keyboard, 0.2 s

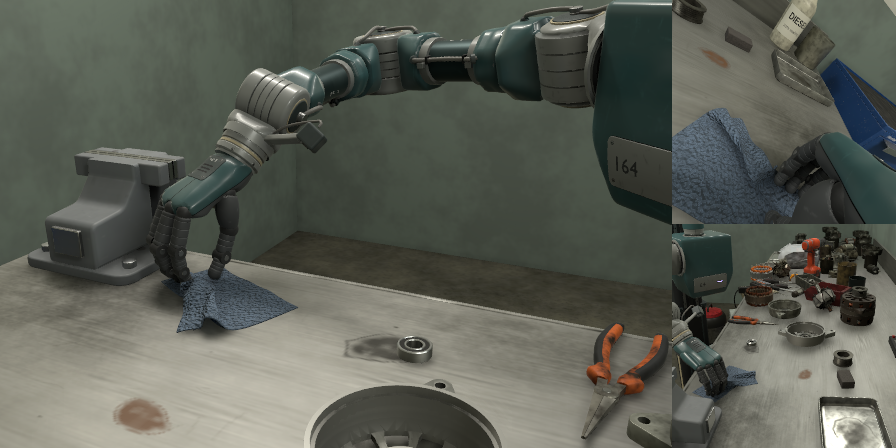R -162 310 709, -9 99 -9, -74 -13 -66, 25, tips 15 27 124, 21 67 126, 4 68 125, -13 67 121, -27 69 109. Camera 327, 0 33 94, 100 0 0

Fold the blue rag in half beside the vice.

> a2 f1 s2 i1 z13 thumb 0 -4 -1 index 0 3 0 middle 0 2 0 ring 0 2 0 little 0 2 0
